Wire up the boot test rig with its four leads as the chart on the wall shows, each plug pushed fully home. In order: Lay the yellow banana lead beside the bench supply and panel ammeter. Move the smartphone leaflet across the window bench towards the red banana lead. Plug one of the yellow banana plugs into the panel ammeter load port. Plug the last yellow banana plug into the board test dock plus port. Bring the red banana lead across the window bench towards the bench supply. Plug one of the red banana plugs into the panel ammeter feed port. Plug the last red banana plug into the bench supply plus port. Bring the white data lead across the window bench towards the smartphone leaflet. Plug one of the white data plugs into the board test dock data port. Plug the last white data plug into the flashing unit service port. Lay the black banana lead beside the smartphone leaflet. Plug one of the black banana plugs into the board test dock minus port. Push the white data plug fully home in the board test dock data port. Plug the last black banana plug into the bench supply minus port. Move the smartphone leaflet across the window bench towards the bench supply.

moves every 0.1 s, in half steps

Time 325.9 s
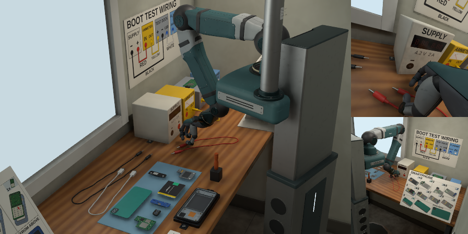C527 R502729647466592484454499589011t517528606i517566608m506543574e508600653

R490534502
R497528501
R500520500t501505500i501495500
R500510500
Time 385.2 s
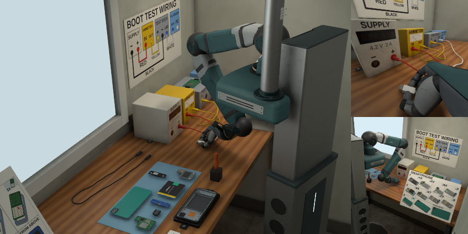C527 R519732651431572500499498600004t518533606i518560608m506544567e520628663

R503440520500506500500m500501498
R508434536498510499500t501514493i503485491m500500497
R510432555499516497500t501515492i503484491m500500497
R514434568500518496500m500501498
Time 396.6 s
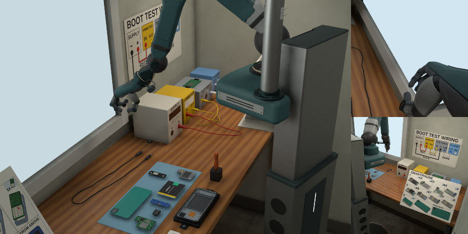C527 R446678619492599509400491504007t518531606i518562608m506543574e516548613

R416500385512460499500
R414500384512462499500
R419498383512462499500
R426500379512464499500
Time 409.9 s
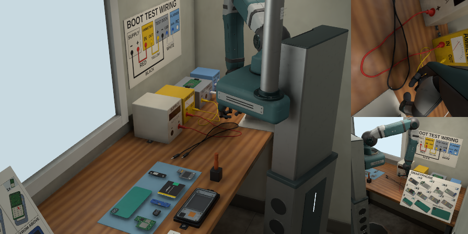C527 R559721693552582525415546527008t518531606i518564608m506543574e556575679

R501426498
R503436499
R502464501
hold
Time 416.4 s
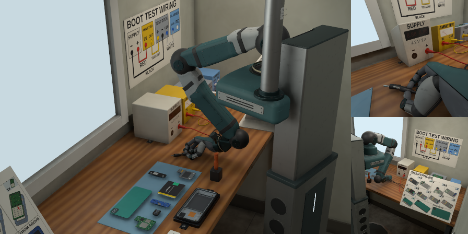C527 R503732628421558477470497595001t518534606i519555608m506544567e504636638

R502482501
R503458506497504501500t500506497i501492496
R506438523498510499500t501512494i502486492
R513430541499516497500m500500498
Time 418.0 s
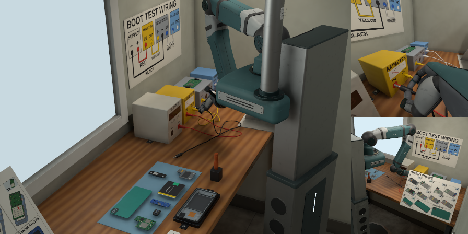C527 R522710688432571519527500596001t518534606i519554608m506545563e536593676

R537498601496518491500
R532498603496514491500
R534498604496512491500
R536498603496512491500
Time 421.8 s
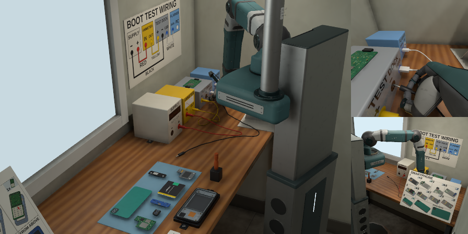C527 R539727747440576526558520579001t518534606i520555608m506545563e560599686

R496498503
R498494504t501508496
R498490504t501510495i502489494
R495488504t501511494i503487492
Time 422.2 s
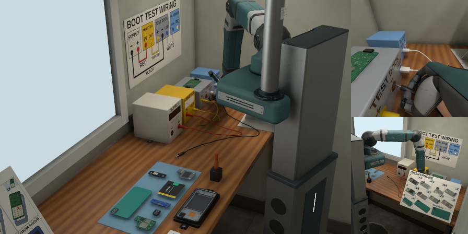C527 R539726747440575525558520579001t518534606i519555608m506545563e560598686

R494488506500498500500t501513493i502486491
Rt502514492i502484489
Rt503516491i503483489
hold
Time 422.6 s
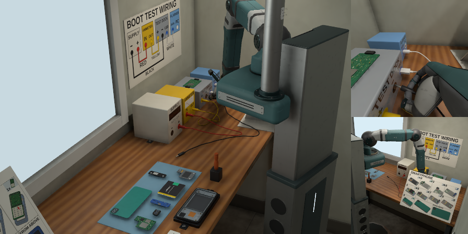C527 R538725747440576525558520579000t517535606i519555608m506545563e560597686

hold
R504498502500500500500
R509498500
R514498496500502500500
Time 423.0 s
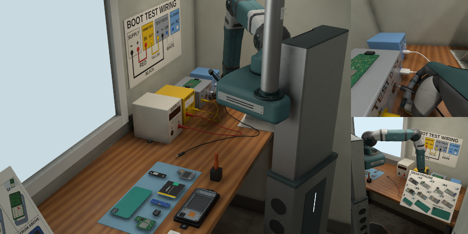C527 R539724747440576525558520579000t518534606i519554608m506545563e560596686

R517500493500502500500t501514492i503485490
R512500495500502500500t501510495i502489493m500500499
R505500498t500507497i501492496
hold
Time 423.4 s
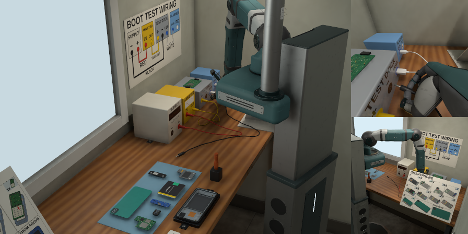C527 R541725746440576526559520578001t518534606i519555608m506545562e561596686

hold
Ri502491495
R500500500501498498500
R500506500510488489500
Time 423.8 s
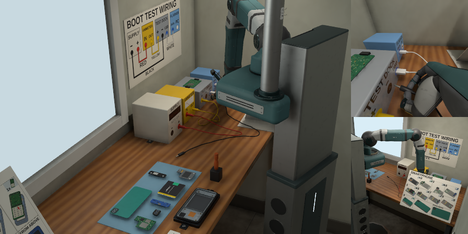C527 R541725746440576526559519578001t518534607i519555609m506545562e561596686

R497510501519478481500
R498508499515482485500
hold
hold
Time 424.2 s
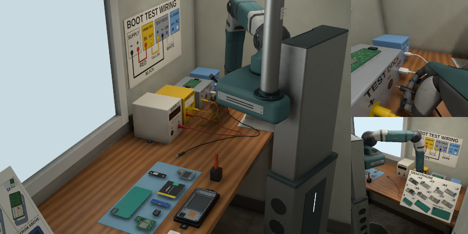C527 R541726746445579527551507585001t518534607i519555609m506545562e561599686

R495504502502504505500
R491506504503508511500
R491504504
R492502503
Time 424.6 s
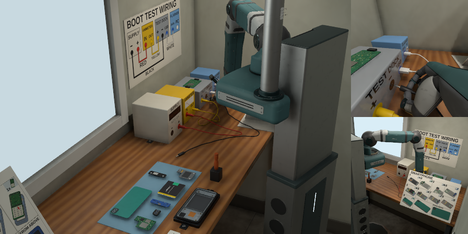C527 R540727747442576530554508584001t518534607i519555609m506545562e561601686

R492500503500500500500
R492500503
R494500503500500500500
R496498503
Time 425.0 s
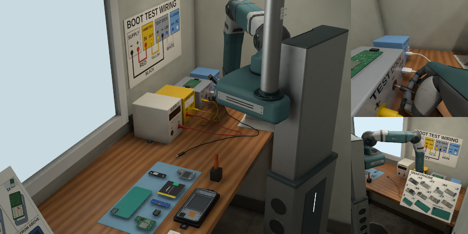C527 R538727747441576529553509584001t518534607i519555609m506545562e560601686

R499494502
R499490502
R499490502t501509495i501489493m500500501
R497490501t502510494i502488492
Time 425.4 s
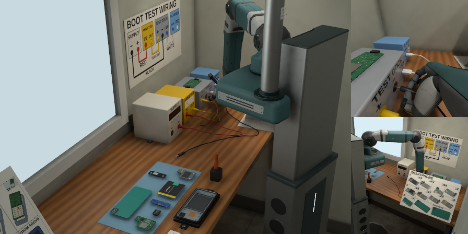C527 R538726748441575529553509584001t518534606i520555609m506545562e560600686

R496492500500498500500t502512493i501486490
Rt502514493i500484489
Rt502510495i502488492m500500499
R499500502500500500500t501507496i502490494
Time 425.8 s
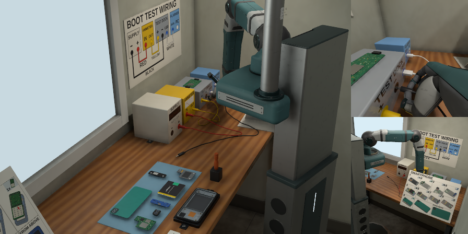C527 R538724747441576529553509584001t518534606i519555609m506545563e560599686

Rt502509495i503488492
R497500505t502511494i503487491
R494498508t502513493i503485490m500500501
R491498509500498500500t502514492i503484489
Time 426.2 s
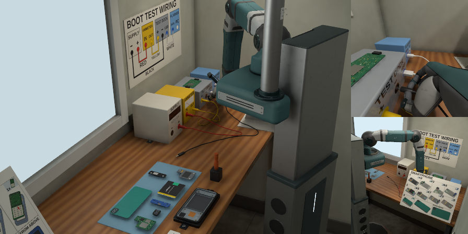C527 R537724748441576529553509584001t517534606i519555609m506545562e559599686

R491500509t503516491i504483488
R489500508
R486498509500498500500
R484498509
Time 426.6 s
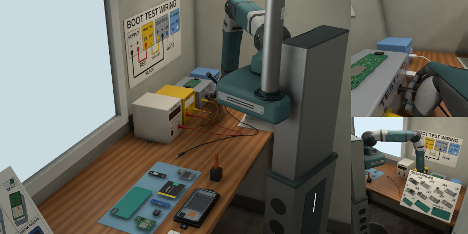C527 R536724749441576528552509585001t517535606i519555609m506545563e559599686

R485498510
R489498508502498501500
R491498509
hold
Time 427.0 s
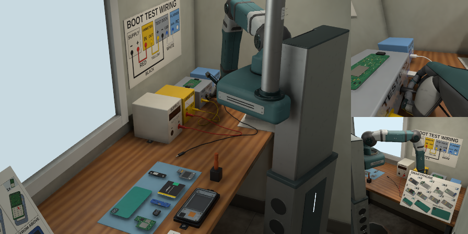C527 R535724749441575528552509585001t516535606i519555609m506545563e558600686

hold
R495500504
R500502500500500500500t503512494i503486492
R500502500t501504498i501495497
Rt500499500i500501500
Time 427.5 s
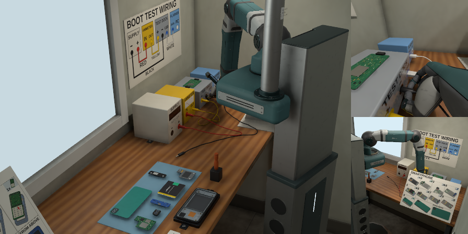C527 R535724749441575529552509585001t516535606i519555609m506545563e558599686

R499502502t500496500i500503500
Rt500494501i500505500
R502502501t501493500i499509499m500499505
Rt501496500i499509499m500498507
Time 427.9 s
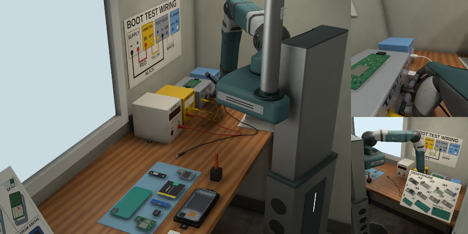C527 R535724749441575528552509585009t516529606i518560608m506545564e558600686

R503500499500500500500t501501500i498508499m500498507
Ri499506500m500500507
R508488498500502500500i499504500m500501507
R518472491i499502500m500501505
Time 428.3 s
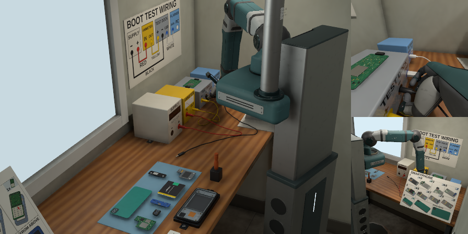C527 R536724749441576529552508585011t517529606i517568607m506543573e559599686

R532460483500506500500t500502499i500497500m500500501
R542458477500508500500t501504498i501493498m500500497
R540462476500508500500t500498500i500498500m500500499
R533472481500506500500t500497501i500500501
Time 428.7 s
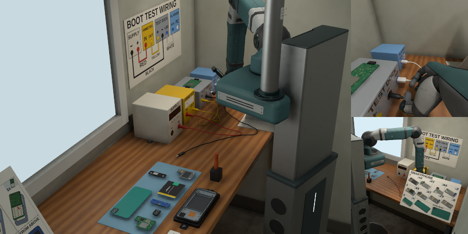C527 R544715745442575532556508582007t518532605i518564606m506544573e563590685

R517484489
hold
hold
R500500500
hold
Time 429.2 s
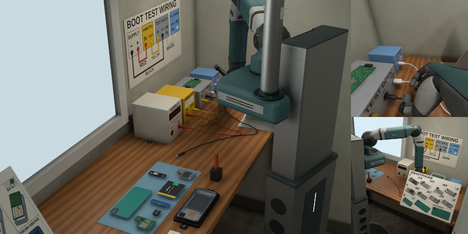C527 R546713744443575532557508582011t517528606i518565608m506544574e564587685

hold
R502500501
R503500499
R503500499
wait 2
